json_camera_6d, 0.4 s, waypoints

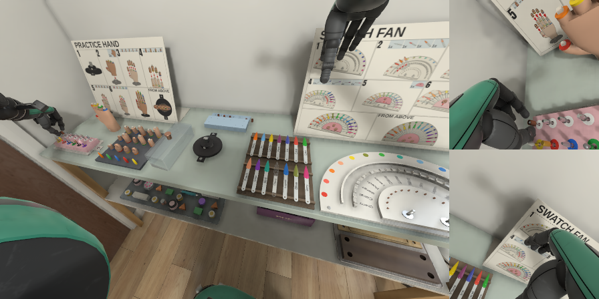R 214 -178 348, 10 69 71, 40 -68 61, 96, tips 15 -12 123, 21 106 124, 4 106 125, -13 107 122, -28 104 102. L -643 -75 645, -9 65 75, 15 76 -64, 6, tips 15 -32 125, 16 -61 125, 6 -44 74, -10 -40 66, -21 -39 59. Camera 402, -10 -69 -71
{"right": {"position": [0.214, -0.178, 0.348], "rotation": [-0.910, -0.229, 0.346, 0.404, -0.682, 0.610], "gripper": 0.096, "thumb": [0.015, -0.012, 0.123], "index": [0.021, 0.106, 0.124], "middle": [0.004, 0.106, 0.125], "ring": [-0.013, 0.107, 0.122], "little": [-0.028, 0.104, 0.102]}, "left": {"position": [-0.643, -0.075, 0.645], "rotation": [0.985, -0.051, 0.166, 0.147, 0.756, -0.638], "gripper": 0.006, "thumb": [0.015, -0.032, 0.125], "index": [0.016, -0.061, 0.125], "middle": [0.006, -0.044, 0.074], "ring": [-0.010, -0.040, 0.066], "little": [-0.021, -0.039, 0.059]}}

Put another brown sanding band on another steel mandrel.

{"right": {"position": [0.213, -0.178, 0.348], "rotation": [-0.909, -0.230, 0.347, 0.405, -0.682, 0.609], "gripper": 0.096, "thumb": [0.015, -0.012, 0.123], "index": [0.021, 0.106, 0.124], "middle": [0.004, 0.106, 0.125], "ring": [-0.013, 0.107, 0.122], "little": [-0.028, 0.104, 0.102]}, "left": {"position": [-0.643, -0.075, 0.645], "rotation": [0.985, -0.051, 0.166, 0.147, 0.756, -0.639], "gripper": 0.006, "thumb": [0.015, -0.032, 0.125], "index": [0.015, -0.061, 0.125], "middle": [0.006, -0.044, 0.073], "ring": [-0.010, -0.040, 0.066], "little": [-0.021, -0.039, 0.059]}}
